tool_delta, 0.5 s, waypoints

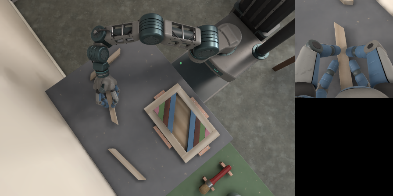R -186 976 155, 9 70 -71, -76 51 40, 32, tips 0 -22 155, 19 0 153, 0 28 157, -28 0 157. Base. Camera 1878, 0 98 18, 100 0 0

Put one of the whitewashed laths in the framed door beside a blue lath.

R487403486496505506486t500500500i500500499m500488496r511500496 B500500500
